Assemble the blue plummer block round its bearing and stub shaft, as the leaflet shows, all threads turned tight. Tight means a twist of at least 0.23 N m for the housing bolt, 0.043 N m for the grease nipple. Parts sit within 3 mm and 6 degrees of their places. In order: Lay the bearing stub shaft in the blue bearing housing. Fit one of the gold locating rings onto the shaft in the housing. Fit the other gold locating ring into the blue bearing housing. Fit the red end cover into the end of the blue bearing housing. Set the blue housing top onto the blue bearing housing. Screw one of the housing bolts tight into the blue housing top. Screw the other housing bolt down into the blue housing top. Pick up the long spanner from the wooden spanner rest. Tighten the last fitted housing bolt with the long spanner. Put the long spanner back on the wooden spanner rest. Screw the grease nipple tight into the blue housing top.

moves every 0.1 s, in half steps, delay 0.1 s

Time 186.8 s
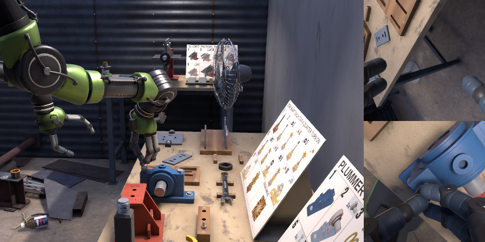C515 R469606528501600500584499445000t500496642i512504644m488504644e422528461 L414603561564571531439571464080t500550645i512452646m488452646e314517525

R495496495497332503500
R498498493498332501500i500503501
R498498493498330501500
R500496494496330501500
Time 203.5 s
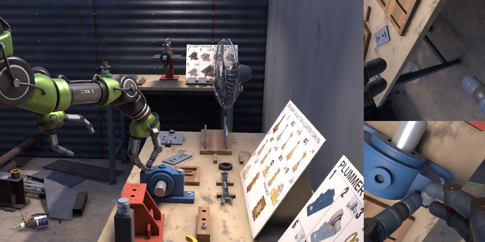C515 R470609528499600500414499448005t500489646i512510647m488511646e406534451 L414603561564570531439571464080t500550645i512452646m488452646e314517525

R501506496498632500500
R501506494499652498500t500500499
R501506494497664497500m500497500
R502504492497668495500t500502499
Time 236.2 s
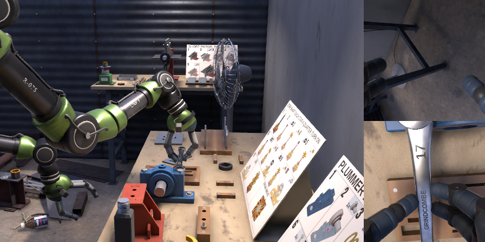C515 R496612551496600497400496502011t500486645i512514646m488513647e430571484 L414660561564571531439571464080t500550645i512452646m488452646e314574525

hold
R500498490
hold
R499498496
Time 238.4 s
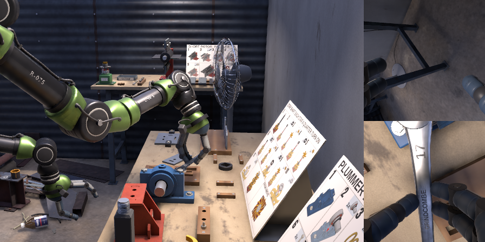C515 R506612547495600499410496544011t500486644i512514646m488513647e438564488 L414660561564571531439571464080t500550645i512452646m488452646e314574525

R522496487500528500500
R517498490500522500500
hold
R505496495
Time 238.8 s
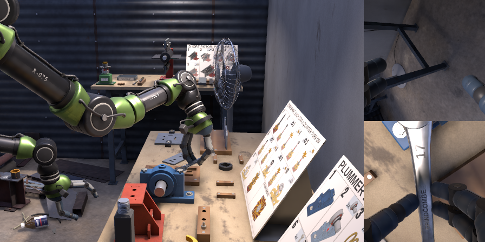C515 R508612545495600500417496556011t500486644i512514646m488514647e441561489 L414660561564571531439571464080t500550645i512452646m488452646e314574525

hold
hold
hold
R498498501500494500500
R493498502500488500500
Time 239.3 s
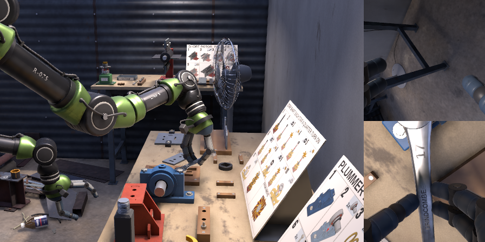C515 R508612545495600500418496557011t500486644i512514646m488514647e441561490 L414660561564571531439571464080t500550645i512452646m488452646e314574525

R493498504500486500500
R497496505
R500496510
R502496515
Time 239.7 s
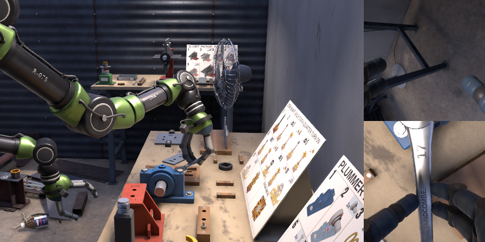C515 R508612546495600499415496552011t500486644i512514646m488513646e440562489 L414660561564571531439571464080t500550645i512452646m488452646e314574525

R503498519
R503498521
R503498519
R504496517
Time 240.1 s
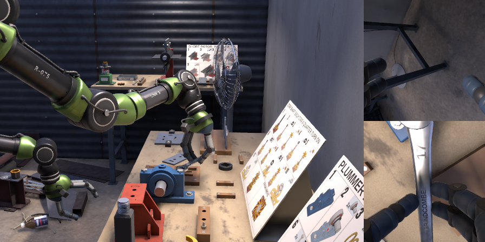C515 R509612549495600499415496552011t500486644i512514646m488513646e441559491 L414660561564571531439571464080t500550645i512452646m488452646e314574525

R501498511
hold
hold
hold
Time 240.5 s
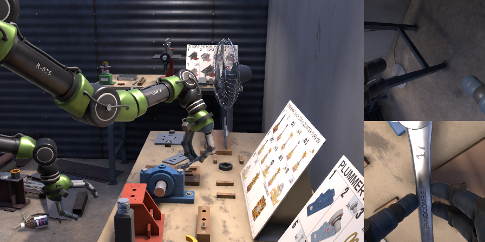C515 R509612551495600499415496552011t500486644i512514646m488513646e442556494 L414660561564571531439571464080t500550645i512452646m488452646e313574525

hold
R492476498500496498500t500513495
R480454497500486498500
R446442495500466500500
R409444492500444500500
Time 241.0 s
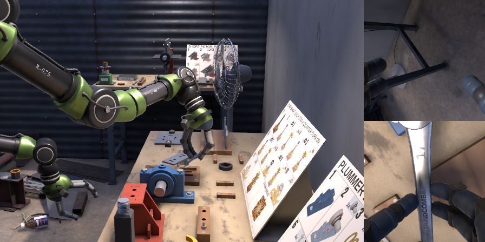C515 R508608551496600499413497549011t500485645i512514646m488513646e441557493 L414660561563571531439571464080t500550645i512452646m488452646e313574525

R379460488500428502500
R363474486500420500500
R359486487500418500500
R357494487500416500500
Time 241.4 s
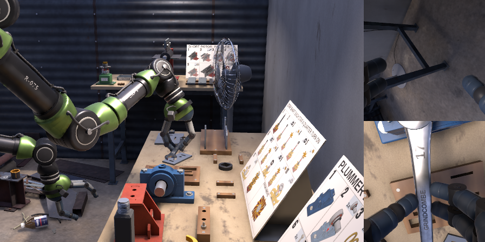C515 R490602550496600498401496514011t500485645i512514646m488513646e431570487 L414659561564571531439571464080t500550645i512452646m488452646e313574525

R356498489500416502500
R356502489500416502500
R359510487500418502500
R365522487500420502500
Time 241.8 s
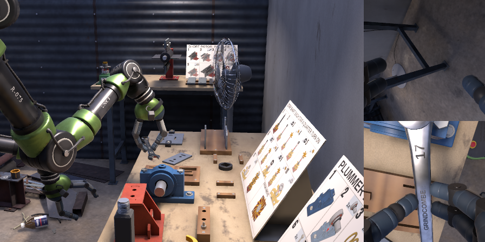C515 R468602549497600496405496470011t500485645i512514646m488513646e418580477 L414660561564571531439571464080t500550645i512452646m488452646e314574525

R389530489500432500500
R418534492500446502500
R450526494501466502500
R474516498501482502500
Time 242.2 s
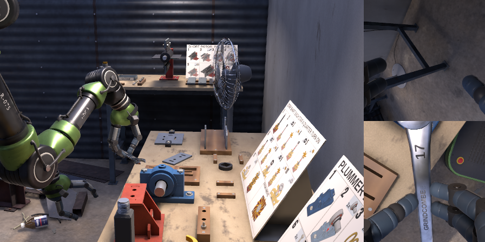C515 R452607547499600495421496438011t500485645i512514646m488513646e409586468 L414659561564570531439571464080t500550645i512452646m488452646e314574525

hold
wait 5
R500498498
hold
hold
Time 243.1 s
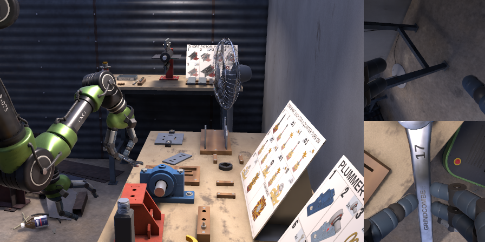C515 R450609547499600495425496434011t500485645i512514646m488513646e407587465 L414660561564571531439571464080t500550645i512452646m488452646e314574525

R500510498
R502520500
R502520499
R503514497500498498500
R508504494
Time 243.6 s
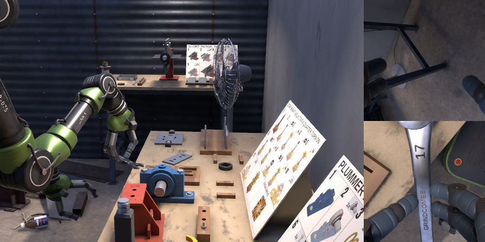C515 R450611547498600495425496434011t500485645i512514646m488513646e407587465 L414660561564571531439571464080t500550645i512452646m488452646e314574525

R513500491t500514494m500486494
R516498487500500500500
R518498486
R516498485
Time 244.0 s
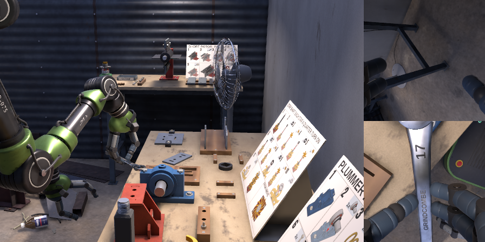C515 R452612546499600495425496434011t500485645i512514646m488513646e407588464 L414659561564571531439571464080t500550645i512452646m488452646e314574525

R516498487
R511498490
hold
hold
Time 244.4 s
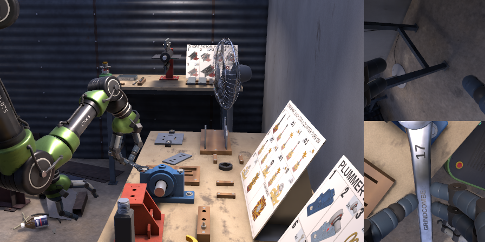C515 R454612545499600495425496434011t500485645i512514646m488513646e408588463 L414659561564571531439571464080t500550645i512452646m488452646e314574525

hold
hold
hold
hold
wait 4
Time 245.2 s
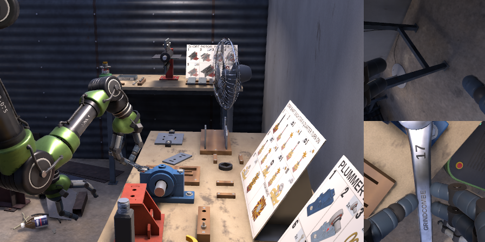C515 R455612545499600495425496434011t500485645i512514646m488513646e408588463 L414660561564571531439571464080t500550645i512452646m488452646e314574525

R500498498500502500500
R508498502500512500500
R515498508500522500500
R521498514500532500500
R525498515500536498500
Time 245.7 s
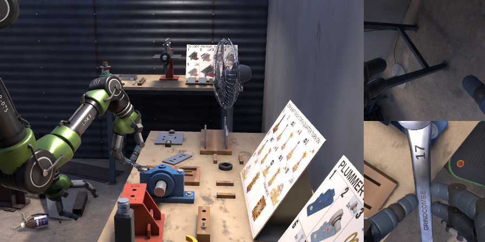C515 R456612545498600495421496439011t500485645i512514646m488513646e409587464 L414659561564570531440571464080t500550645i512452646m488452646e314574525

R527498515500538498500
R528498513500540498500
R528498511500540500500
R529498509500538500500i500486494m500487495
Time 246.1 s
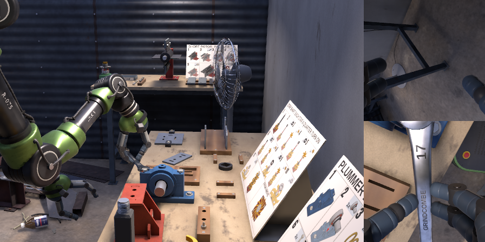C515 R460612548498600496410496456011t500485645i512514646m488513646e411585469 L414660561564571531439571464080t500550645i512452646m488452646e314574525

R521496505500528500500
hold
hold
R500498498
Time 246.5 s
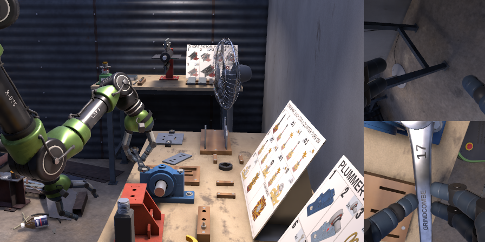C515 R463612549497600496405496470011t500485645i512514646m488513646e413583472 L414660561564571531439571464080t500550645i512452646m488452646e314574525

hold
hold
R508498500500510498500
R516498502500522498500
R524498504500530500500
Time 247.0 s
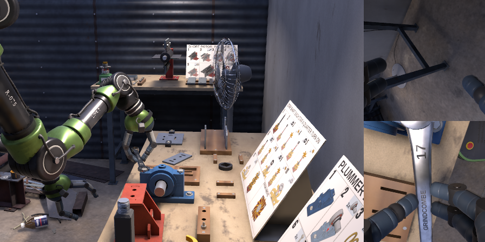C515 R463612549497600496404496473011t500485645i512514646m488513646e413583473 L414660561564571531439571464080t500550645i512452646m488452646e314574525

R528498503500534500500
R531496501500536500500
R529498501500536500500
R521496499500526498500
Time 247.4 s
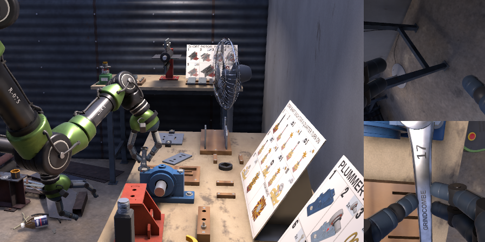C515 R467612550496600496401496490011t500485645i512514646m488513646e415581476 L414660561564571531439571464080t500550645i512452646m488452646e314574525

R511498499
hold
hold
hold
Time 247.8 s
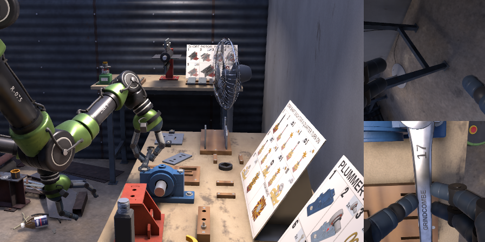C515 R469612550497600497400497499011t500485645i512514646m488513646e417580478 L414660561564571531439571464080t500550645i512452646m488452646e314574525

R509498498500510500500
R519498499500522500500
R526498496500532500500
R530498495500536500500
R531498493500536500500
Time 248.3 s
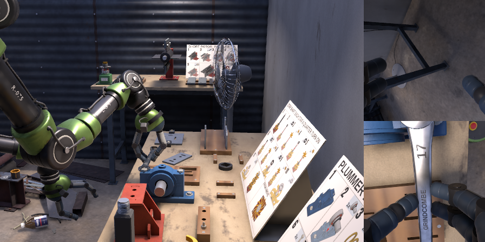C515 R471612550496600497400496508011t500486645i512514646m488513646e418579479 L414659561564570531440571464080t500550645i512452646m488452646e314574525

R531496493500536500500
R522496493500526500500
hold
hold
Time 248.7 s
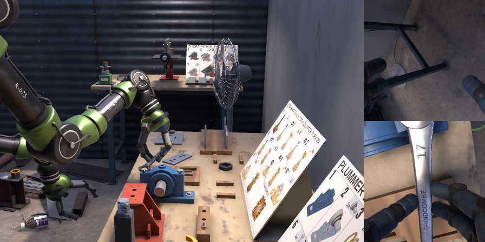C515 R475612550495600498403496526011t500486645i512514646m488513646e421576482 L414659561564570531440571464080t500550645i512452646m488452646e314574525

hold
hold
R498498500500494498500
R494498500500488498500
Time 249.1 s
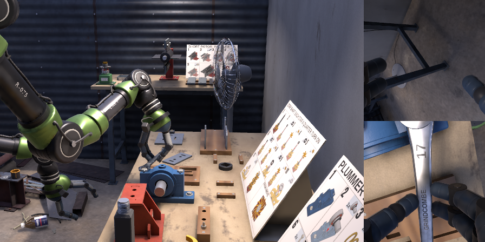C515 R476611549495600498404496528011t500486645i512514646m488513646e421576482 L414659561564570531440571464080t500550645i512452646m488452646e314574525

R493498502
R495498505
R498498510502496500500
R498498516
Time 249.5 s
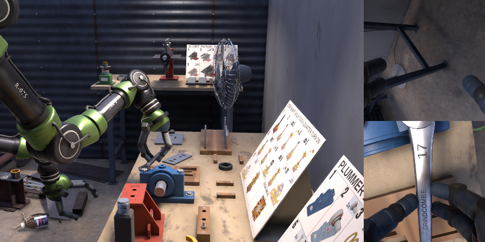C515 R475612550496600498403497524011t500486645i512514646m488513646e420577482 L414659561564571531439571464080t500550645i512452646m488452646e314574525

R497498520
R497498522
R497498520
R499498518
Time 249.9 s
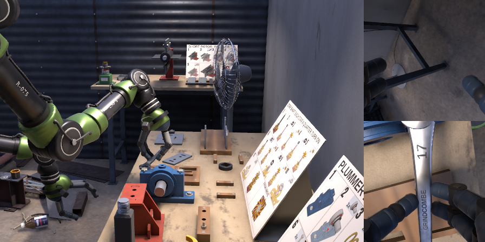C515 R475612553496600498403496523011t500486645i512514646m488513646e421576484 L414660561564571531439571464080t500550645i512452646m488452646e314574525

hold
hold
R498498500
hold
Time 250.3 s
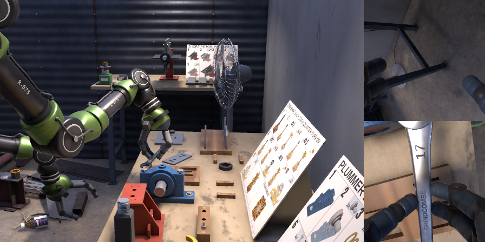C515 R475612555496600498403496523011t500485645i512514646m488513646e421574485 L414660561564571531439571464080t500550645i512452646m488452646e314574525

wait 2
R507474496
R520452493500498500500
R553438485500496498500
R586442476500492498500
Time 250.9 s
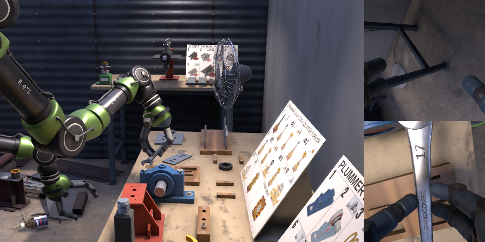C515 R477608555496600498403496522011t500485645i512514646m488513646e422574486 L414660561564571531439571464080t500550645i512452646m488452646e314574525

R617456468500490498500
R633474463500490498500
R640486461500490498500
R642494461501490496500
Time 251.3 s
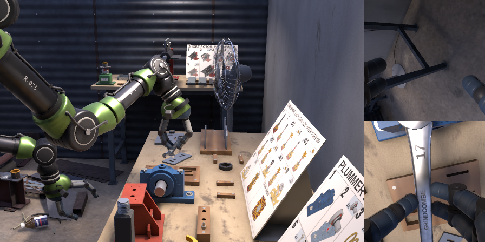C515 R494602551496600498402497518011t500485645i512514646m488513646e430570487 L414660561564571531439571464080t500550645i512452646m488452646e314574525

R642500461501488496500
R637510462503488497500
R624538465503488497500
R607570469503490497500
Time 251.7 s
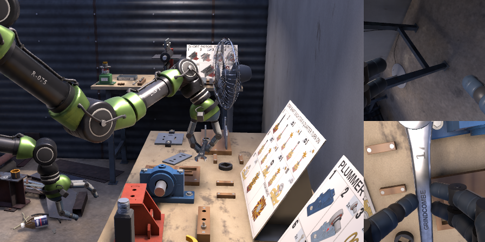C515 R516603545497600498401498512011t500485645i512514646m488513646e441564486 L414660561564571531439571464080t500550645i512452646m488452646e313574525

R580602477503490495500
R558618484503490495500
R536616488503490497500
R520600493
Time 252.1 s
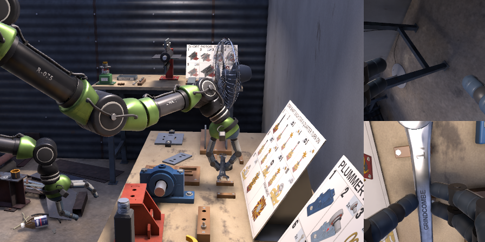C515 R529617542499600499400499506011t500485645i512514646m488513646e448559485 L414660561563571531439571464080t500550645i512452646m488452646e313574525

R510576494
R501556496
R498532500
R498516500
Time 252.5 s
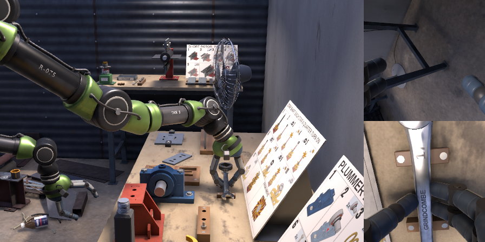C515 R531630541499600500400499504011t500485645i512514646m488513646e451556485 L414660561564571531439571464080t500550645i512452646m488452646e313574525

R498506500500500498500
hold
hold
hold
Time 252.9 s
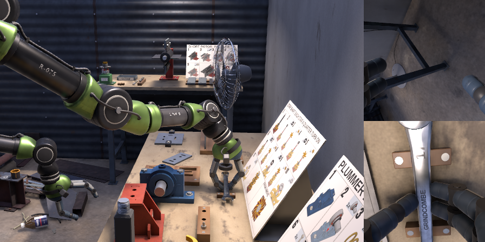C515 R531631541500600500400500504011t500485645i512514646m488513646e451556486 L414660561564571531439571464080t500550645i512452646m488452646e313574525

hold
hold
hold
R496496499
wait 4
Rt500507497i500493497m500493497
Rt500501500i500499500m500499500
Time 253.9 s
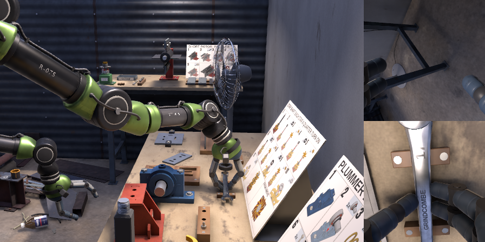C515 R531631542500600500400500504011t500485645i512514646m488513646e451556486 L414660561564571531439571464080t500550645i512452646m488452646e313574525

Rt500499500i500502500m500502500
Rt500498500i500503500m500503500
hold
hold
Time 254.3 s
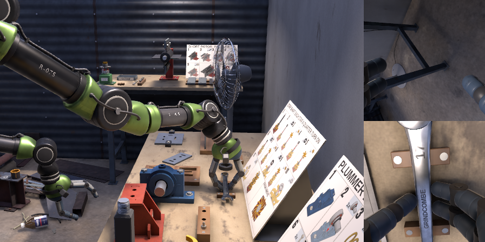C515 R531631542500600500400500504015t500483645i512516646m488515647e451556486 L414660561564571531439571464080t500550645i512452646m488452646e313574525

R499498498
hold
R499486496m500501500
R497464495t500499500m500502500
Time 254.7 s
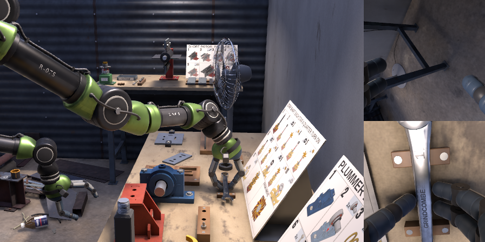C515 R531631542500600500400500504017t500482645i512517646m488516646e451556486 L414660561564571531439571464080t500550645i512452646m488452646e313574525

R493440480i500501500
R485418453
R475418419
R467432393500502500500
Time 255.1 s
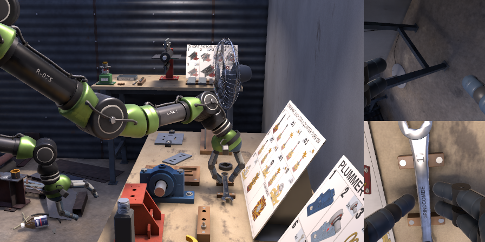C515 R530622538500600500400500504019t500482645i512518646m488518646e448561483 L414660561564571531439571464080t500550645i512452646m488452646e313574525

R462454373
R458474362
R457486357
R457494357500502502500
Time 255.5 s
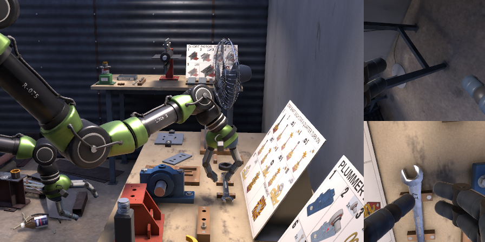C515 R525615520501600500400501505020t500481645i512518646m488518647e440574471 L414659561564571531439571464080t500550645i512452646m488452646e313574525

R457498357
R458500355
R457506357
R459512360498502500500
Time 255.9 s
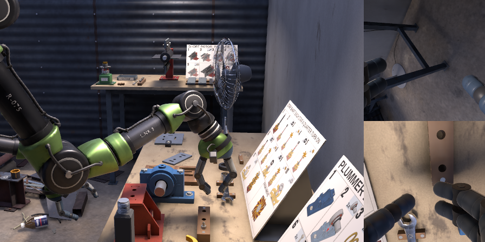C515 R519615498500600500400500506020t500482645i512518646m488518647e431583458 L414659561564571531439571464080t500550645i512452646m488452646e314574525

R461518375
R470524400
R479522429
R487516460500502502500
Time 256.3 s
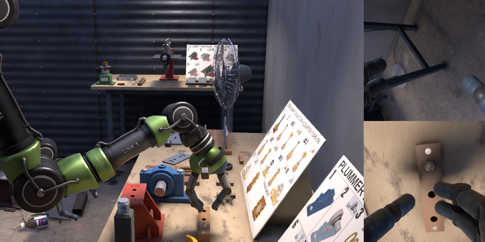C515 R513618479501600500400501506020t500482645i512518646m488518647e421588448 L414659561564571531439571464080t500550645i512452646m488452646e314574525

hold
hold
hold
R498498500
hold
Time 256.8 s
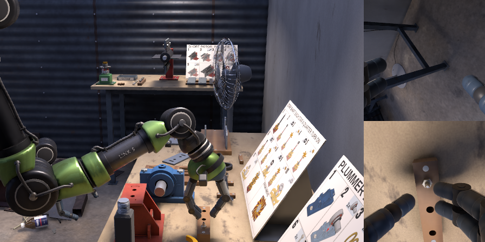C515 R512619476500600500400500507020t500482645i512518646m488518647e418589445 L414659561564571532439571464080t500550645i512452646m488452646e314574525

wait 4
L498498500
R500500500 L498496500
Re498494500 L498492500e500492500
Re496488499 L498486500e500486500
Re492482498 L498480500e500480500
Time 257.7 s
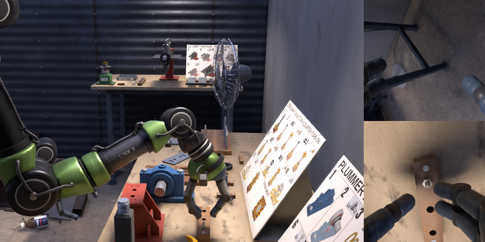C515 R512619476500600500400500507020t500482645i512518646m488518647e419589445 L414659561564571532439571464080t500550645i512452646m488452646e313574525

Re493478496 L498476500e500476500
Re491472496 L498470500e500470500
R498500500e491468496 L500466500e500466500
Re489464495 L500460500e500460500
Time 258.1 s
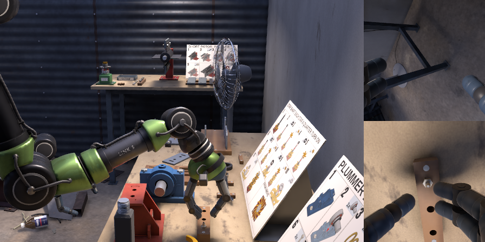C515 R512619476500600500400500507020t500482645i512518646m488518647e418586445 L414655561564571532439571464080t500550645i512452646m488452646e313571525

Re489460495 L500458500e502458500
Re489456495 L498452500e500452500
Re489452495 L498448500e500448500
Re491448496 L498446500e500446500
